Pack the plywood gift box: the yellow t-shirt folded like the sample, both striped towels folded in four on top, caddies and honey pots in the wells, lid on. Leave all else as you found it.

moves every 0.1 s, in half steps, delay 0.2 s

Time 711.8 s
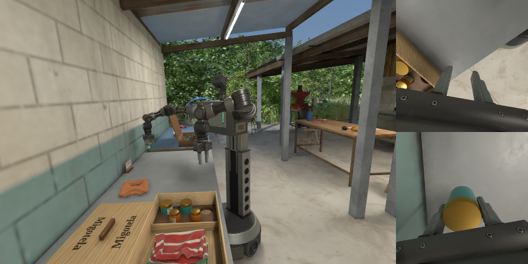C511 R371623715499600500595501532059e424535734 L504603517500600500579500561038e558512502

R559478427500504498500e505482507
R564484422e502478500
R568490422500504500500e499480494
R568490420
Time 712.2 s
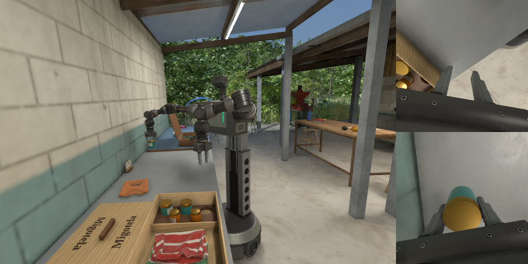C511 R380616703499600500595501531059e427531738 L503603517500600500579500561038e558512502

R568492418498504498500
R566490416498504498500e487478471
R566492418e484474460
R566490418500504500500
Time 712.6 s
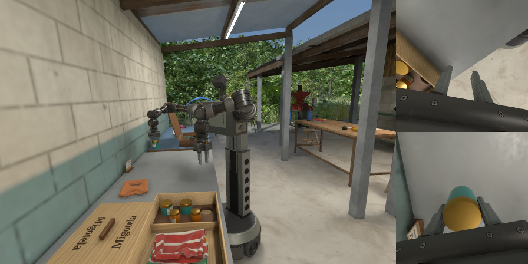C511 R395614686499600500596501528059e425527735 L504603517500600500579500561038e558512502

R568490420
R568490420500504500500
R572492422500504498500
R573494427498504498500e482484436
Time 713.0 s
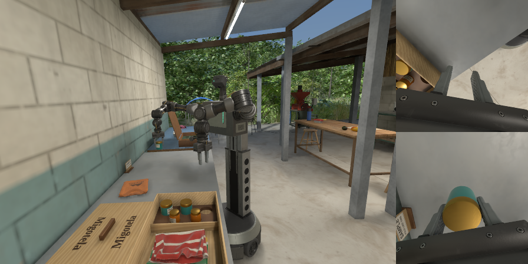C511 R406612672499600500596501526059e423524728 L504603517500600500579500561038e558512502

R579494431498504498500e486468434
R584496440500504500500e486470430
R588496444500504500500e489478427
R590498444e489484421
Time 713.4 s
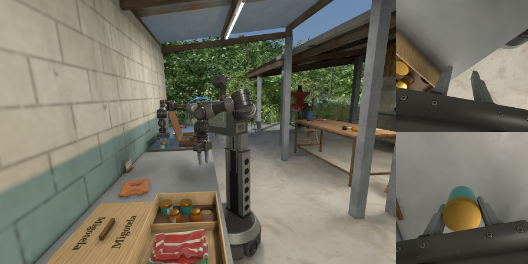C511 R423611657499600500597501523059e418519712 L504603517500600500579500561038e558512502

R589500446500504498500
R587498446
R589498446500504500500
R590498444498504500500
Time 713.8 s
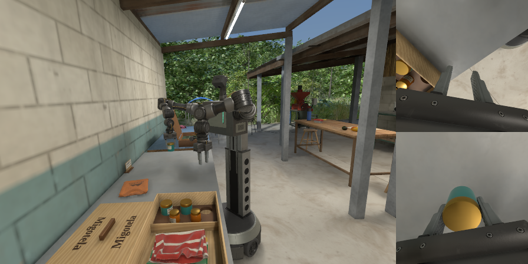C511 R440611647500600501598500521059e417517696 L504603517500600500579500561038e558512502

R591498446
R587498446500504500500e519486383
R579498453500504500500e526486390
R564498462e526490412
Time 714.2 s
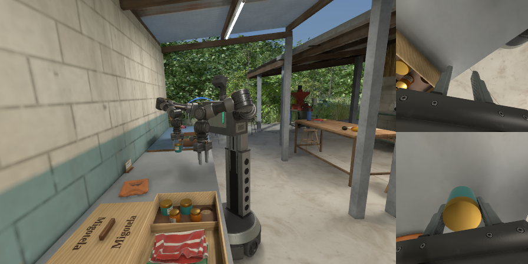C511 R457611636499600500598501519059e419515674 L504603517500600500579500561038e558512502

R549498472e520496440
R534500481e514498457
R517500490
R506500497
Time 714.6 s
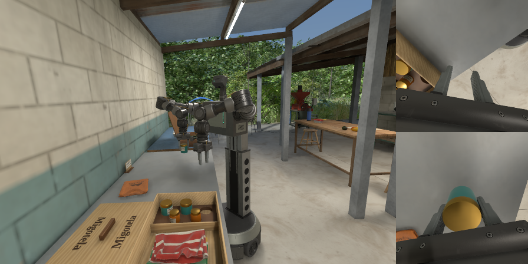C511 R467611630499600500598501517059e423514660 L504603517500600500579500562038e558512502

hold
hold
B500500502
R500498500500502500500 B500500508
B500500518
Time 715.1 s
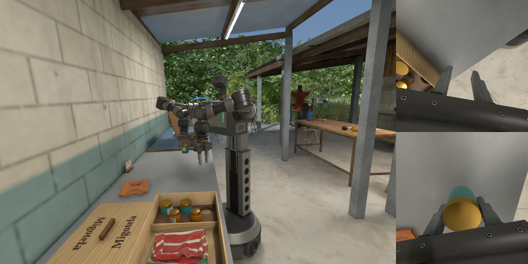C511 R468611629500600500598500517059e423514658 L504603517500600500579500562038e559512502

B500500529
L504500496 B500500539
B500500548
R502498498500498500500 L504500498 B500500556
